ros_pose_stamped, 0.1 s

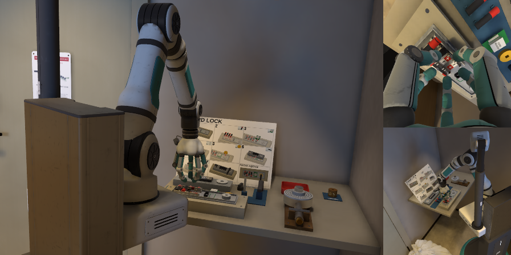R 462 193 101, 0 -5 -100, 41 -91 5, 42, tips 0 -29 147, 27 -9 147, 17 24 146, -17 23 146, -27 -9 146. Base. Camera -437 -701 528, 70 69 -19, 71 -70 5
pose: {position: {x: 0.4616, y: 0.1926, z: 0.1011}, orientation: {x: 0.977, y: 0.210, z: -0.004, w: 0.026}}
gripper: {position: 0.0417}
thumb: {thumb_x: 0.0000, thumb_y: -0.0290, thumb_z: 0.1471}
index: {index_x: 0.0270, index_y: -0.0086, index_z: 0.1467}
middle: {middle_x: 0.0169, middle_y: 0.0235, middle_z: 0.1465}
ring: {ring_x: -0.0168, ring_y: 0.0232, ring_z: 0.1464}
little: {little_x: -0.0266, little_y: -0.0090, little_z: 0.1461}
base: {forward: 0.0000, left: 0.0000, turn_left: 0.000}

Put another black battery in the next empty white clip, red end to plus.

pose: {position: {x: 0.4767, y: 0.2071, z: 0.1013}, orientation: {x: 0.911, y: 0.412, z: 0.029, w: 0.016}}
thumb: {thumb_x: 0.0000, thumb_y: -0.0289, thumb_z: 0.1470}
index: {index_x: 0.0265, index_y: -0.0081, index_z: 0.1469}
middle: {middle_x: 0.0173, middle_y: 0.0230, middle_z: 0.1467}
ring: {ring_x: -0.0165, ring_y: 0.0227, ring_z: 0.1471}
little: {little_x: -0.0268, little_y: -0.0089, little_z: 0.1460}
base: {forward: 0.0001, left: -0.0001, turn_left: 0.000}
